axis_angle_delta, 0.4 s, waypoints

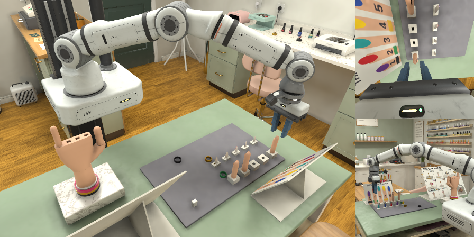R 667 427 983, 0 0 -100, -100 1 0, 28. Base. Camera 975 -214 1478, -66 48 -58, 59 81 0

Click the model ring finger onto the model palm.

position: -0.2 0.0 -4.2; rotation: 0.81 -0.47 -0.36 0.1
base: 0.0 0.0 0.0
